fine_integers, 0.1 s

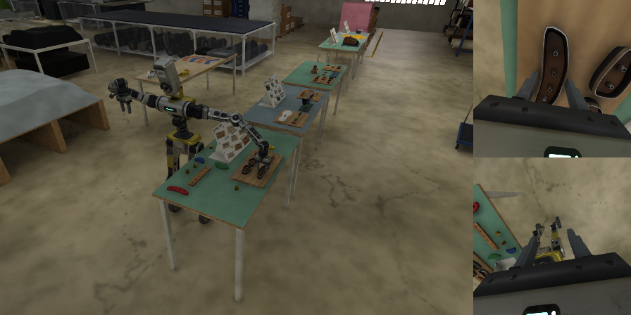R 356 -197 432, 0 0 -100, -11 -99 0, 58. L 76 770 46, 1 0 -100, -1 -100 0, 54. Base. Camera 1768 1380 1313, -75 -37 -54, -44 90 1
35643,-19740,43246,-31364,1801,0,5833,7579,77022,4558,-31399,137,-86,5426,0,0,0

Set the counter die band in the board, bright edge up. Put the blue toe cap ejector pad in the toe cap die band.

37862,-17657,38859,-30773,6314,-2,5229,7566,76867,7215,-31394,60,-84,5426,-20,1,0
